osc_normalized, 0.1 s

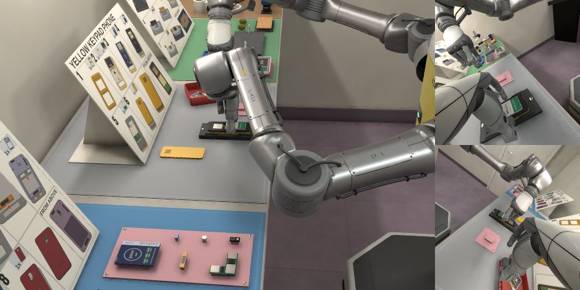R 650 -162 85, -1 0 -100, 0 100 0, 15, tips 16 29 122, 18 73 123, 7 47 80, -11 43 71. L 607 27 26, -11 -1 -99, -4 100 0, 26, tips 15 -21 122, 18 -79 124, 7 -49 68, -11 -47 61. Base. Camera 467 1250 740, 13 -84 -53, -99 -13 -4

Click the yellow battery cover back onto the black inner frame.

[0.000, 0.000, 0.000, 0.000, 0.000, 0.000, 0.71, 0.000, 0.000, 0.000, 0.000, 0.000, 0.000, 0.000, 0.000, 0.000, 0.000, 0.000, 0.000, 0.000, 0.000, 0.000, 0.000, 0.000, 0.000, 0.45, 0.000, 0.000, 0.000, 0.000, 0.000, 0.000, 0.000, 0.000, 0.000, 0.000, 0.006, 0.014, 0.000, 0.000, 0.000]
